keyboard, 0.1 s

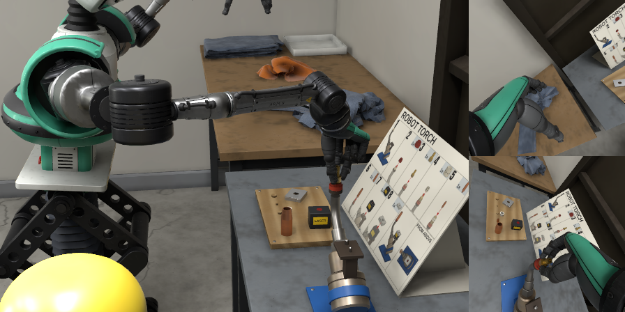R 191 527 1195, -2 100 -2, 55 2 83, 10, tips 14 33 124, 24 58 126, 6 58 124, -9 41 57, -21 41 52. L 28 314 1857, 0 100 0, -100 0 -9, 96, tips 15 12 123, 21 -106 124, 4 -106 125, -13 -107 122, -28 -104 102. Base. Camera 777, -1 38 93, 100 2 0

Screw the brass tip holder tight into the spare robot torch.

R> e9 x10 ring -1 1 -1
